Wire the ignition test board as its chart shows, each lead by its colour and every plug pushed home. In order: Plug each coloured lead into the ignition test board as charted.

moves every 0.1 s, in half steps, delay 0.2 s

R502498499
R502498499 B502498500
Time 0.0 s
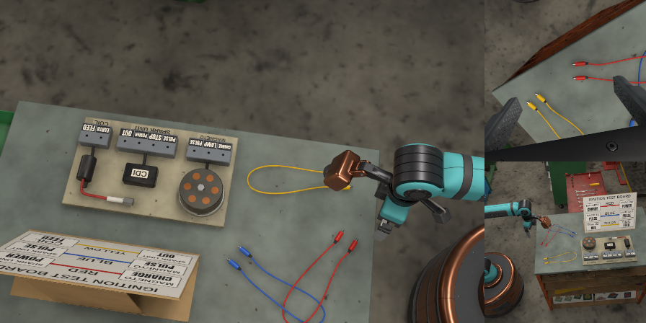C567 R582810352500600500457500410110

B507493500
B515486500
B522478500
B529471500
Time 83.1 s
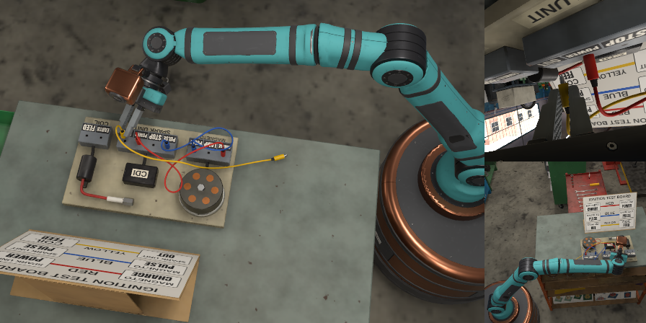C567 R432839411457544421588500453010

hold
R502504499
R502510499
R502514499
R502514499
R503514501
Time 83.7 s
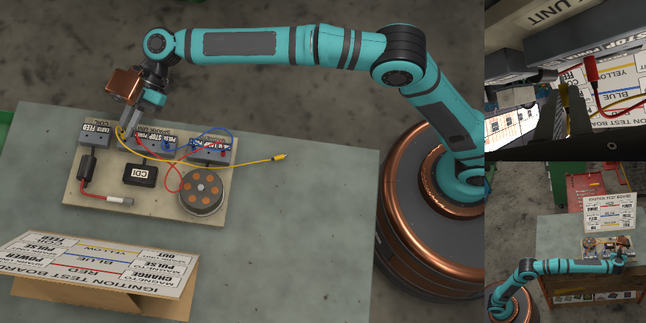C567 R432840411457544421588500453010

R503514501
R503516501
R503518501
R502520499
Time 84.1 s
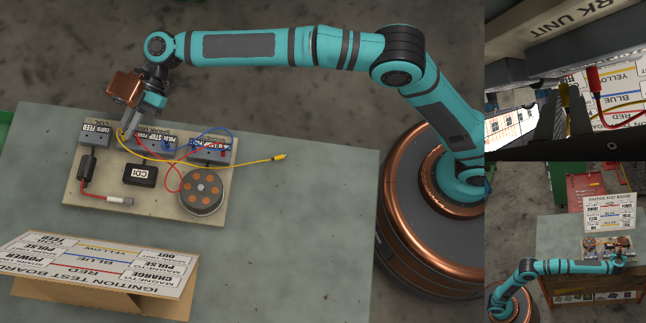C567 R432842411457544421588500453010

R502522499
R502520499501500497500
hold
R502508499
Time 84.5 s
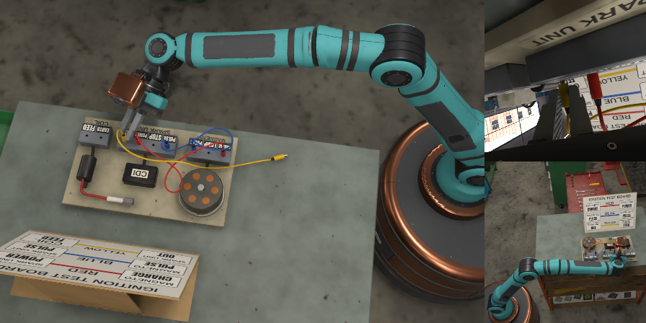C567 R432844411457542421588501453010

R503498501
R503494501
R503492501
hold
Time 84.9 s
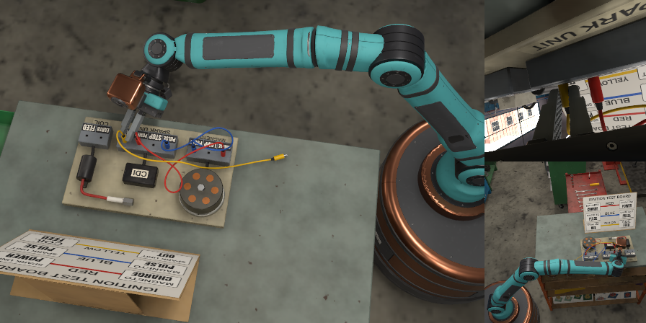C567 R432845410457543421588500453010

hold
R503492501501500502511
hold
hold
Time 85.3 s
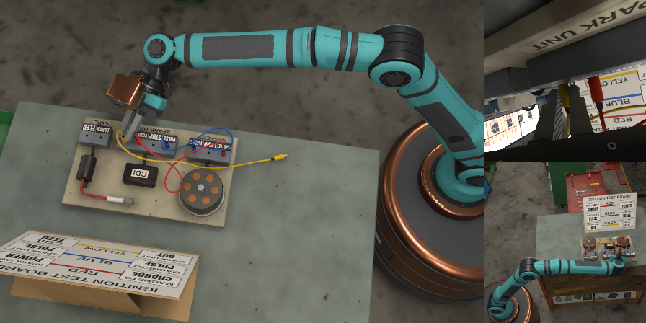C567 R432845410458544421588500453010

hold
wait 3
R509488507
R517478519
R535456539
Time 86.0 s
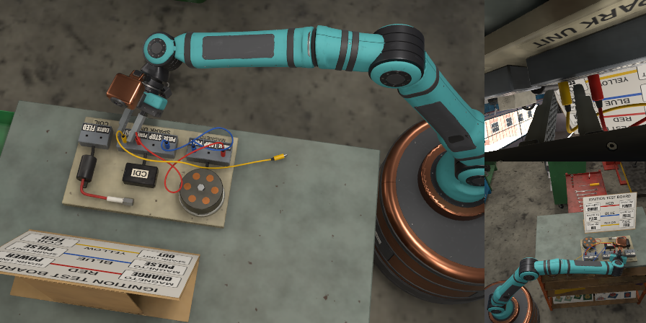C567 R432844411457544421588500453021

R552436558500500500507
R575422569505502496500
R593418571512502492500
R612420560525502487500
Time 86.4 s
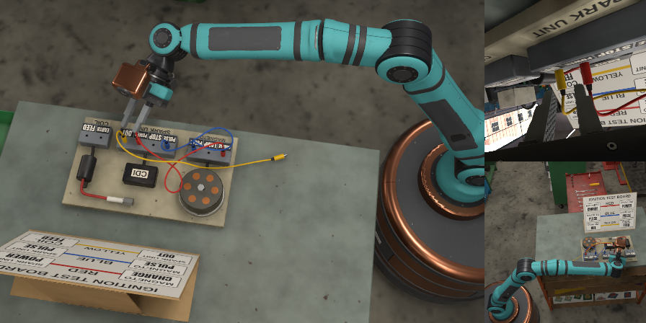C567 R438837418457545421588500453028

R627426546536504481500
R639440527544504476500
R646450510549506472500
R652466491553506469500
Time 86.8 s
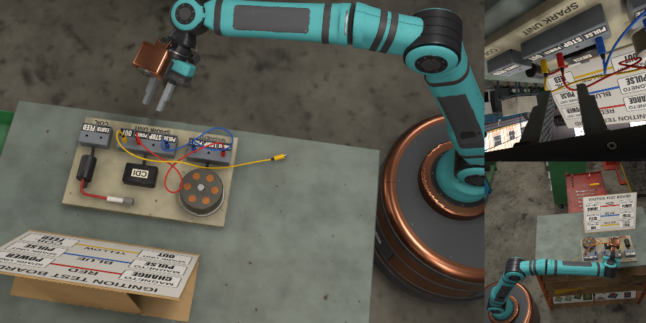C567 R453827425460556428587500451028

R655476475554506468500
R654490462554506468500
R652498450553506469500
R649508441553506469500
